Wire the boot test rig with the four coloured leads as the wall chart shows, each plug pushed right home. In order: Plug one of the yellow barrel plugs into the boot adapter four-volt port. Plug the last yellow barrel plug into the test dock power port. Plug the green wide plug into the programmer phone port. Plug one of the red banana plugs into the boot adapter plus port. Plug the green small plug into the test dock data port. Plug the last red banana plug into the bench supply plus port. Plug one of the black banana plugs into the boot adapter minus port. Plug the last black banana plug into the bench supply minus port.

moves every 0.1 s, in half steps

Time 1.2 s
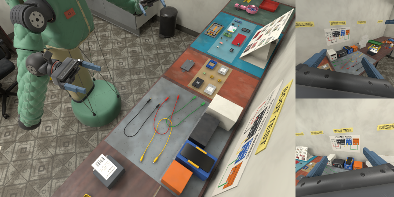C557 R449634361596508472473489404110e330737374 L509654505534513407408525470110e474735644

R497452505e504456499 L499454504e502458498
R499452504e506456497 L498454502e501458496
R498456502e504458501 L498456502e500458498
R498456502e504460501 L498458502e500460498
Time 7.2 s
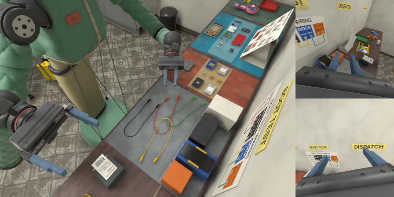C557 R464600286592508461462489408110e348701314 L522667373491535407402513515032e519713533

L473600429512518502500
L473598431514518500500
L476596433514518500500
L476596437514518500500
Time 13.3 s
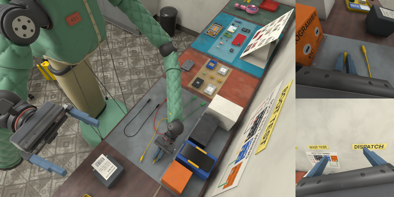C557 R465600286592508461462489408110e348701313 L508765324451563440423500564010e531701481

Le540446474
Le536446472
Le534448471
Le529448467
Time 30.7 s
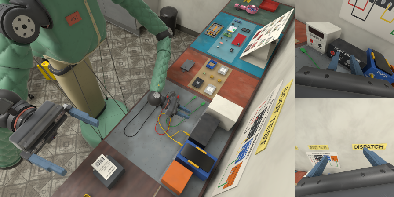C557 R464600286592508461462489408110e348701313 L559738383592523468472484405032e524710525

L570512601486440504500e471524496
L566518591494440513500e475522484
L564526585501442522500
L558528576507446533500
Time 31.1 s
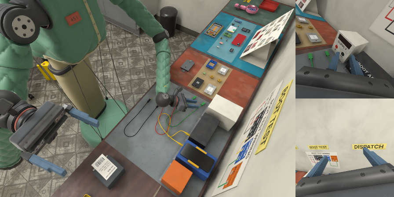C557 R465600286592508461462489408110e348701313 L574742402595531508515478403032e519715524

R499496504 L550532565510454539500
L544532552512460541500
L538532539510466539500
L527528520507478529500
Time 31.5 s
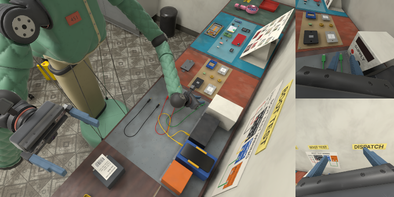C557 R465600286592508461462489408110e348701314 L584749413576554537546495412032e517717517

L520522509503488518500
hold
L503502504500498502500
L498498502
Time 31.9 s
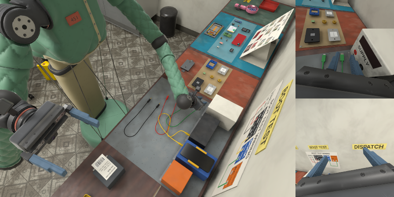C557 R465600286592508461462489408110e348701313 L586753414569559542552500414032e517717514

hold
hold
hold
L502498502
hold
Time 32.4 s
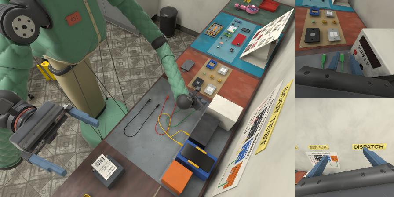C557 R465600286592508461462489408110e348701313 L587753414569559542552500414032e517717514

hold
hold
L505508507
L512522512500502500500
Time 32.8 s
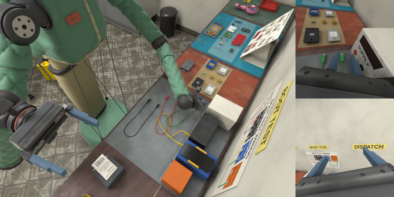C557 R464600286592508461462489408110e348701313 L587754415569559542552500414032e517717514

L515536516
L515544516500504500500
L510542511
L503534508
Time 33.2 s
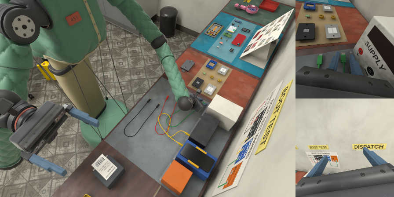C557 R465600286592508461462489408110e348701313 L590763417570559540550500413032e516718516

L498518502
L498504502
hold
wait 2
L500498502500500500468
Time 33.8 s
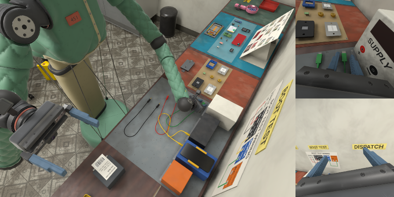C557 R465600286592508461462489408110e348701314 L590765417570559540550500413032e515718515

hold
hold
hold
hold
hold
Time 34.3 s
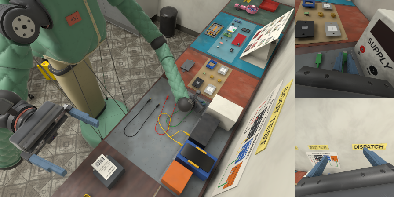C557 R465600286592508461462489408110e348701314 L590765417570559540550500413014e515718515

L494484503
L486468500
L467452485500506500500
L448444465500514498500
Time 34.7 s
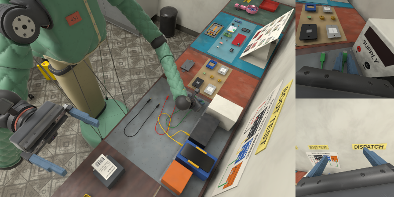C557 R465600286592508461462489408110e348701314 L585758414571559538547500412014e516718516

L432444442500526498500
L421450421500540500500
L418460411500548500500
L419468409498548500500
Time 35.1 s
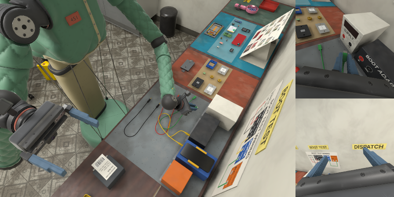C557 R464600286592508461462489408110e348701314 L569748397580558515519500402014e516717515

L419474405498546500500
L416480403500542500500
L414482402500538500500
L416484400500534500500
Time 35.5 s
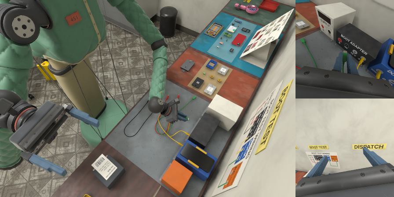C557 R465600286592508461462489408110e348701313 L551744375581558492489500401014e517717508

L418488401500530500500
L418492403498526500500
L420494403498524500500
L420496401500522500500
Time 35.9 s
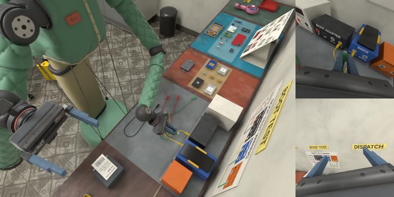C557 R464600286592508461462489408110e348701313 L534743354578558476471500404014e514718493

L422500401500520500500
L424504398500520500500
L430508397498522500500
L434512397498524502500
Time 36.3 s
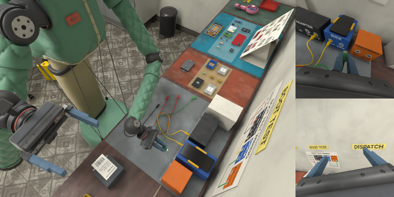C557 R464600286592508461462489408110e348701313 L518745331574558465457500410014e508717475

L442518402500524502500
L458522411500524500500
L475526427498520500500
L490526447498516502500
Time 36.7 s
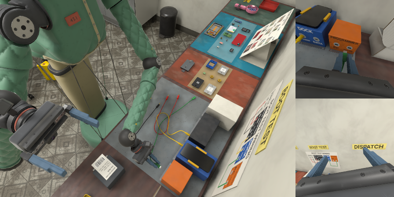C557 R464600286592508461462489408110e348701313 L510751312567558454444501417014e504715462

L503522467498510502500
L509516482
L507508495500502500500
hold
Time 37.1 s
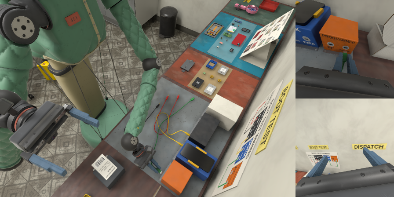C557 R465600286592508461462489408110e348701313 L512754308565558452440500420014e503713458

hold
hold
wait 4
L506496497
L511496494
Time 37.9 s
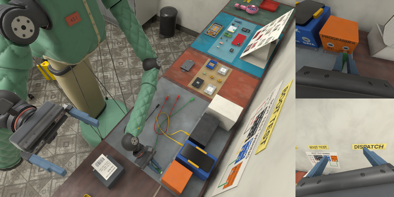C557 R464600286592508461462489408110e348701313 L513754308565558452441500420014e503713458

L511496492
L509498495
L509496495
L510496497
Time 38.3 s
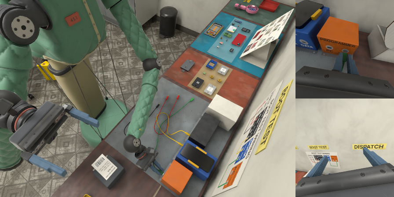C557 R464600286592508461462489408110e348701313 L515755306565559452441500420014e504712457

L510494497498500500500
L509494495
L513494492
L515494492
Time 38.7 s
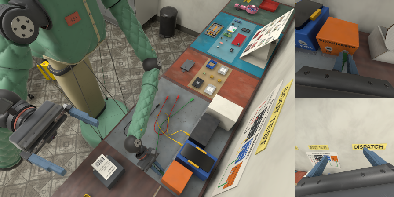C557 R464600286592508461462489408110e348701313 L516755305564560452441500420014e504712456

L517496489
L515496492
hold
hold
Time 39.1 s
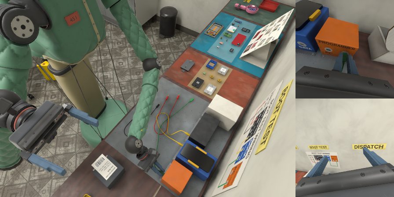C557 R464600286592508461462489408110e348701313 L516755305564560452440500420014e504711455

L510496497
L504496499
L502496502
hold
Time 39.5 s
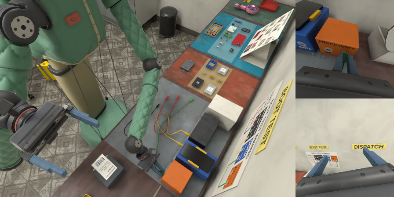C557 R465600286592508461462489408110e348701313 L516755305565559452440500420014e504711456

L502494502
hold
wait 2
L506494499
L509494495
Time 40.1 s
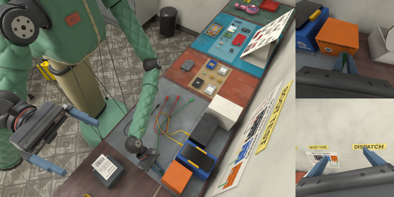C557 R464600286592508461462489408110e348701313 L516755305565559452440500420014e504711456

L513494492
L515494492
L517496491
L515496492
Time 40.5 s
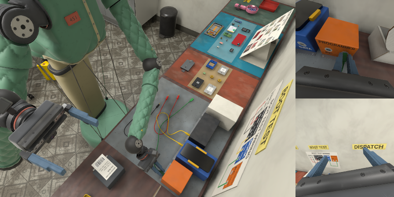C557 R464600286592508461462489408110e348701313 L516755305564560452440500420014e504711455

L509496495
L504496499
L502496502
hold
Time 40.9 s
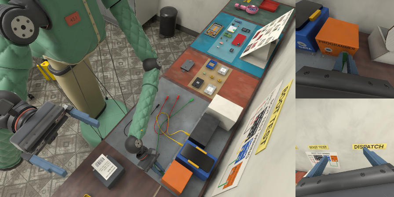C557 R465600286592508461462489408110e348701313 L516755305565559452440500420014e504711456

L502494502
hold
hold
hold
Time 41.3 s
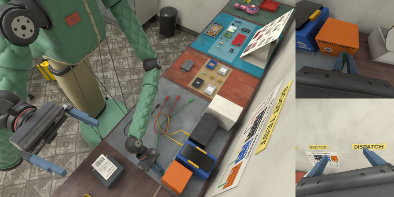C557 R464600286592508461462489408110e348701313 L516755305565559452440500420014e504711456

L500494502
L499494504
L497494505
hold
hold
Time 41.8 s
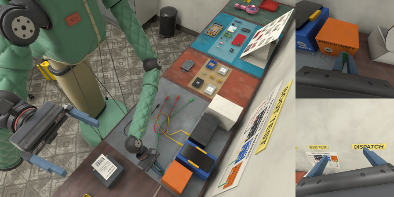C557 R465600286592508461462489408110e348701313 L516755305565559451440500420014e504712456

L497494505500500500518
hold
hold
hold
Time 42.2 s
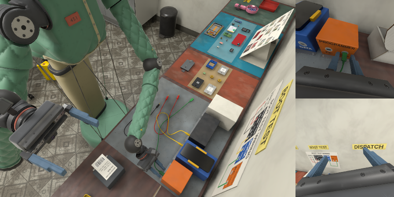C557 R464600286592508461462489408110e348701313 L516754305565559451440500420032e504712456

hold
L500498502
hold
hold
hold
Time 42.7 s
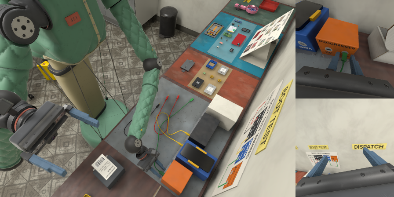C557 R465600286592508461462489408110e348701313 L516755305565559452440500420032e504712456

R499496504500500500460 L497482509
R499496504500500500460 L496466517
R499496504500500500460 L503440532
R499496506500500500460 L516420550
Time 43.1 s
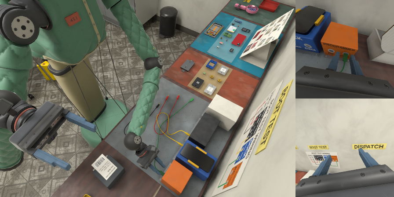C557 R464600286592508461462489408074e348701313 L516748308565559452440500420032e507711459

R501496506500500500460 L530408566500498500500
R501496504498500500477 L544408576
R499496504 L551412579502498500500
R498496502500500500500 L557416582
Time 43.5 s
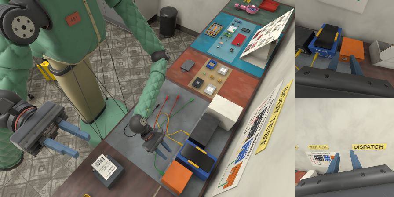C557 R465600286592508461462489408032e348701313 L524729323565559452441500419032e518709472

R498496502 L561418584502498498500
L563422581
L565424583500496500500
L566426585
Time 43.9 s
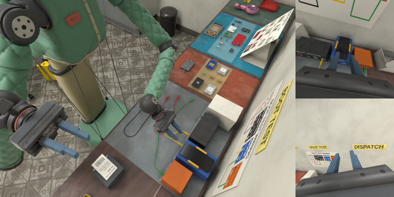C557 R465600286592508461462489408032e348701313 L538713341566559454442501418032e530703488

L568426585
L572426586502498500500
L572428584e539466567
L569432582500498500500
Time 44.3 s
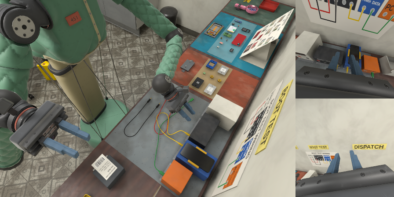C557 R465600286592508461462489408032e348701313 L552698359567559455443501418032e540696504

L572432584
L572432584
L574432586
L574434586498500500500
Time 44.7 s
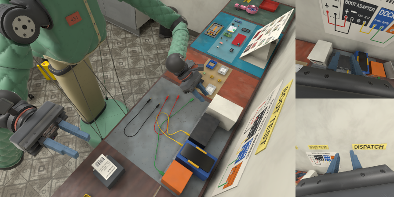C557 R465600286592508461462489408032e348701313 L568684377567559455444501417032e547686522

L573436584e520454576
L576432586e518452576
L575436582500502500500e516450577
L575438582500504500500
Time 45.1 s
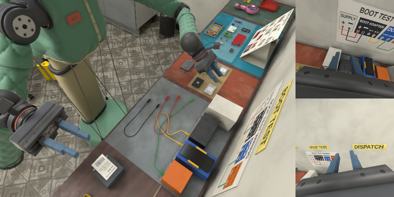C557 R465600286592508461462489408032e347701314 L584670394566559454443500418032e551675540

L571442578
L563448569500504500500
L548460549
L531476530
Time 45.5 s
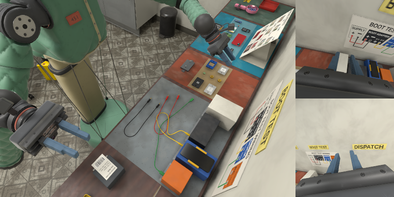C557 R465600286592508461462489408032e347701314 L597660408565559452441500419032e552664554

L512488514
hold
L498498502
hold
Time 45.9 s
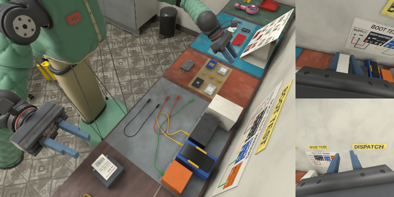C557 R465600286592508461462489408032e347701314 L599659409565559452441500419032e552663556

hold
hold
R497496505
R495494507
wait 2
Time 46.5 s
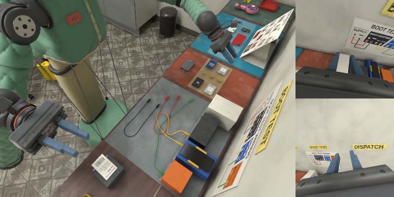C557 R464599286592508461462489408032e347701314 L599659409565559452441500419032e552663556

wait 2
R503500504
R513506506500496502500
R526516508501494504500
R538526510503492506500e524506500
